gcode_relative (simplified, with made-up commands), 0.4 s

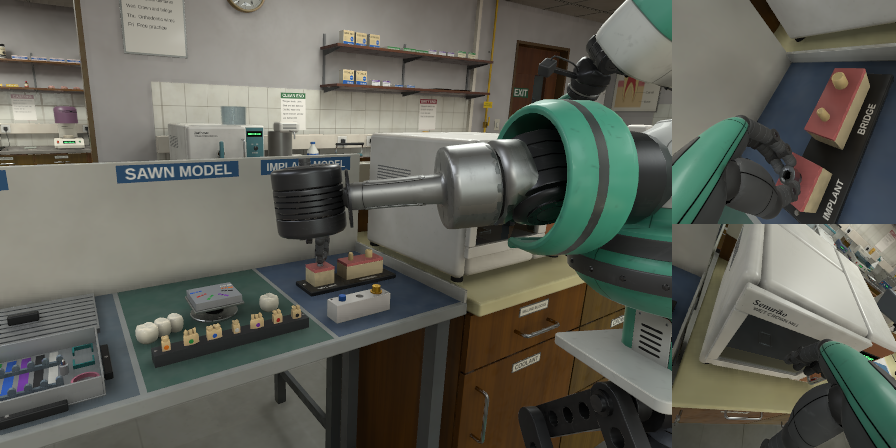R 391 -30 333, 0 0 -100, 100 0 0, 96, tips 15 -12 123, 21 106 124, 4 106 125, -13 107 122, -28 104 102. L 524 444 78, -1 -1 -100, -98 19 1, 14, tips 16 -33 124, 24 -61 124, 6 -62 124, -10 -43 56, -22 -42 51. Base. Camera -468 551 411, 96 -14 -24, -14 -99 2

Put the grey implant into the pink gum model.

T2 G91 G1 X0.8 Y0.4 Z-0.3 A0.3 B-0.4 C-25.6 S0.5
T2 M100 (thumb) -0.5 8.0 3.4
T2 M100 (index) 0.3 -3.6 1.2
T2 M100 (middle) 0.6 -3.1 0.8
